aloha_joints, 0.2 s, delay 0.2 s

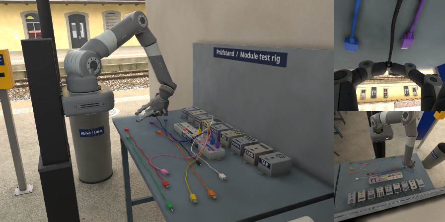R joints -35 58 -12 103 -77 -55 -39, 494 402 40, -11 64 -76, -99 -9 7, 6, tips 0 -17 156, 30 118 162, 0 12 160, -30 107 170. Torso joints 908. Base. Camera -35 -1163 554, 35 89 -28, 93 -38 -3
[-0.619, 1.018, -0.202, 1.793, -1.339, -0.958, -0.674, 0.04, 0.000, -0.017, 0.156, 0.030, 0.118, 0.162, 0.000, 0.012, 0.160, -0.030, 0.107, 0.170, 0.908, 0.000, 0.000, 0.000]

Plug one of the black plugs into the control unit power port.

[-0.620, 1.005, -0.204, 1.798, -1.347, -0.961, -0.667, 0.00, 0.000, -0.009, 0.153, 0.030, 0.105, 0.170, 0.000, -0.004, 0.151, -0.030, 0.095, 0.176, 0.908, 0.000, 0.000, 0.000]
